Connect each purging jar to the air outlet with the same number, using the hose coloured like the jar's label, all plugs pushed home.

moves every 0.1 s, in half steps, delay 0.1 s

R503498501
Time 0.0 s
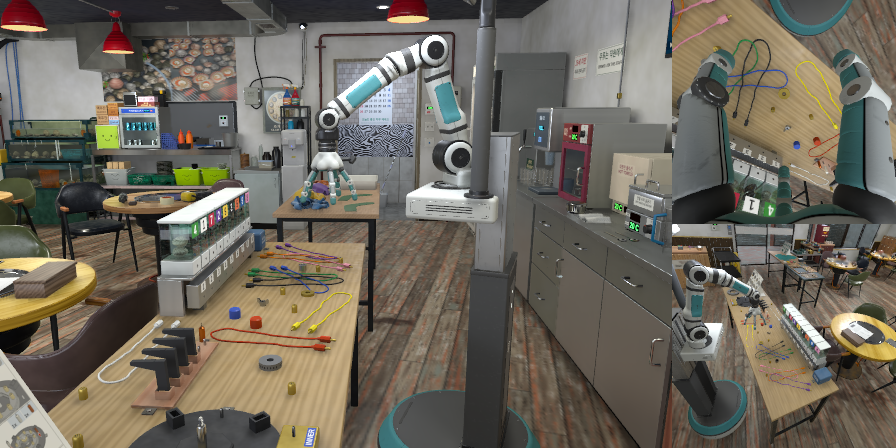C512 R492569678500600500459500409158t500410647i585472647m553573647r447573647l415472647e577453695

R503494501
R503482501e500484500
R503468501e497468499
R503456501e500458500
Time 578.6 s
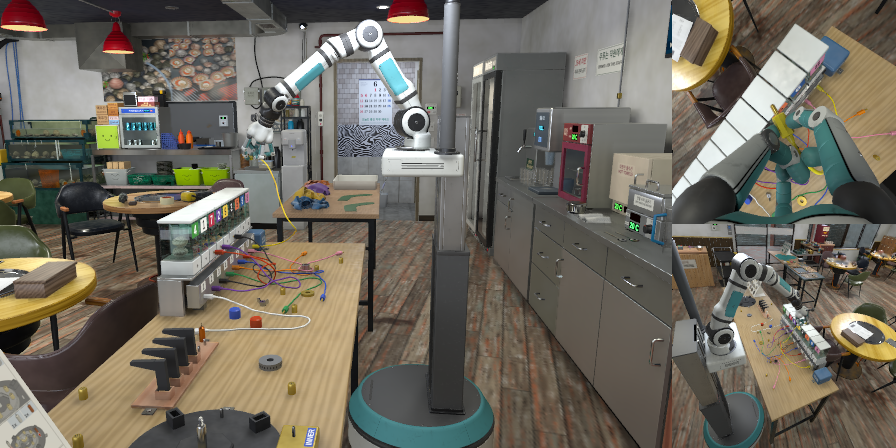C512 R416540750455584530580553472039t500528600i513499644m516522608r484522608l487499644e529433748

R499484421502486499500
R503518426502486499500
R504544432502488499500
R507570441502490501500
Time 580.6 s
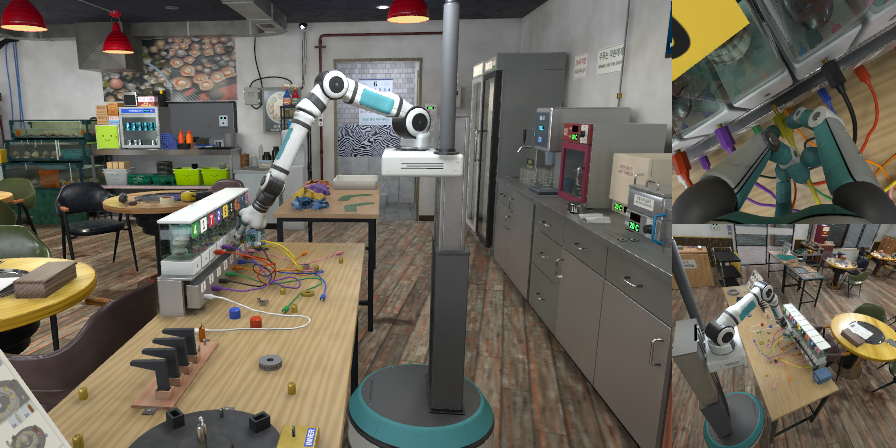C512 R411615710447583516585553503039t500528600i513499644m516522608r484522608l487499644e496477723

hold
R495496506498500501500
R488494508
R488494508498500501500
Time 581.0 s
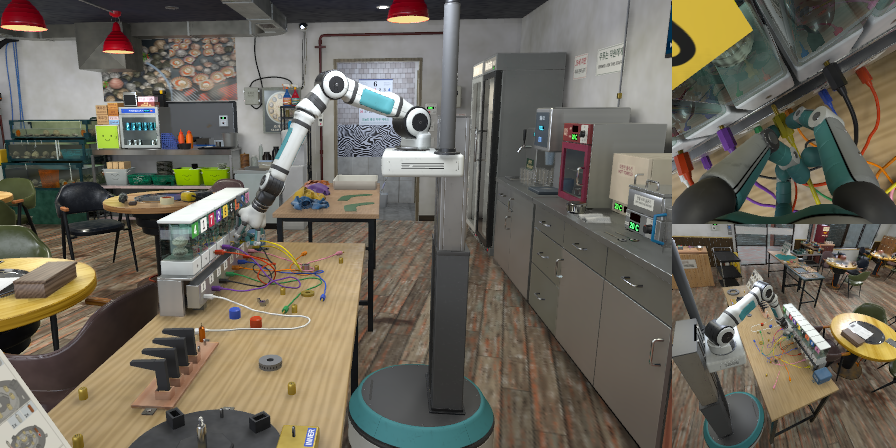C512 R410614710447583515584554503039t500528600i513499644m516522608r484522608l487499644e496477723

R493496504
R494498502
R494498502501500502500
R495496504501498510500
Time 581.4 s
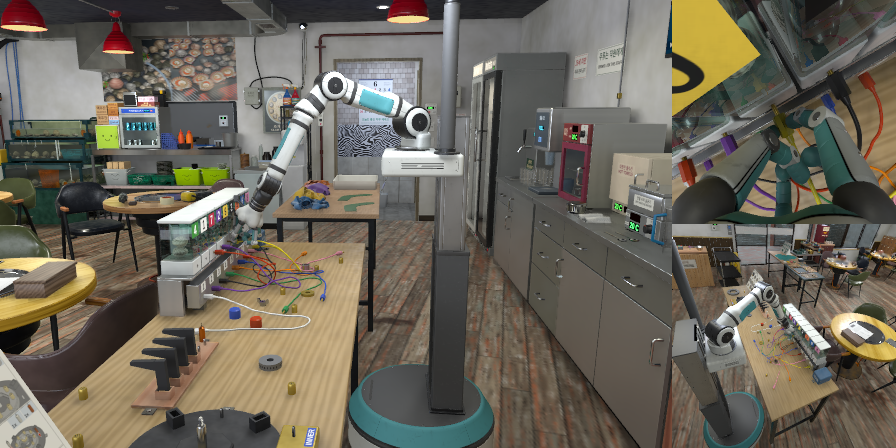C512 R407614711447583515584554502039t500528600i513499644m516522608r484522608l487499644e495478724

R497496503501498516500
R498496501500498513500
R496496501
R495496504
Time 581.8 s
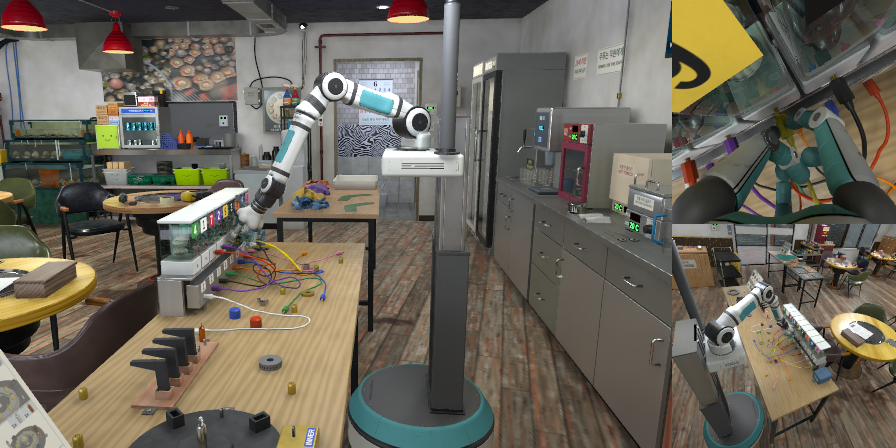C512 R406614711440579514580560504039t500528600i513501643m516522608r484522608l487500644e495478723

R495498504
hold
R497496503
R497496503501500502500
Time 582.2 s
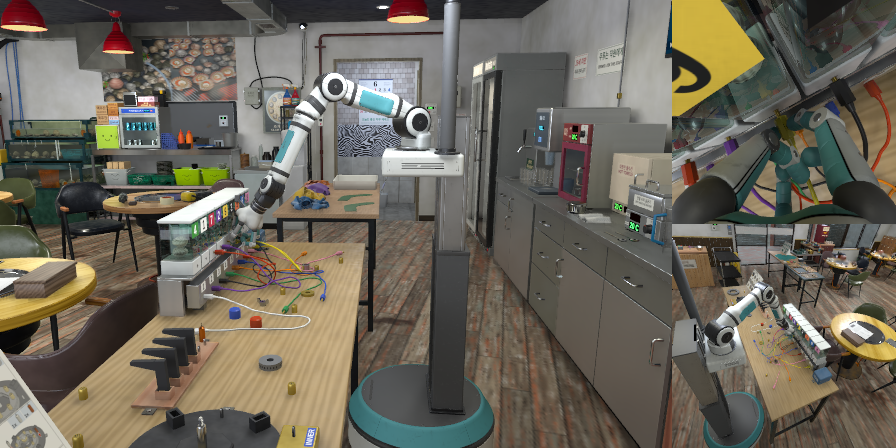C512 R406614711440579514580560504039t500528600i513501643m516522608r484522608l486501643e495479724

hold
hold
R494496502
R492496502
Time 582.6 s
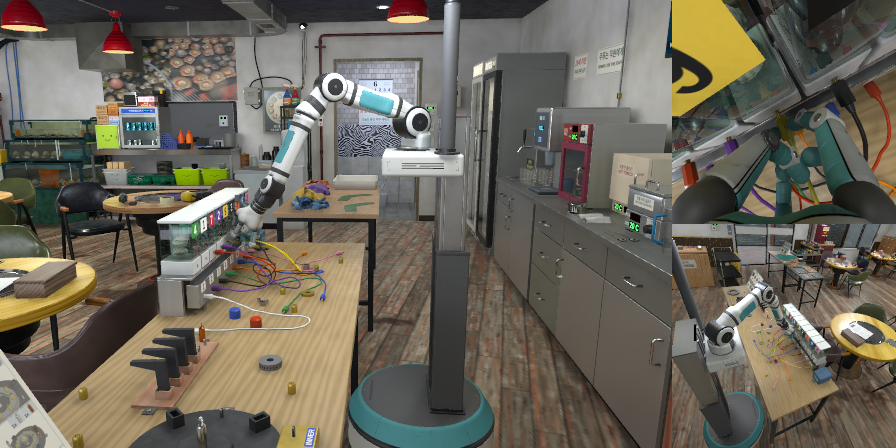C512 R405614711439578514579561504039t500528600i513502643m516522608r484522608l486502643e495479723

R490496503
R489496503
R489496503
R491498505
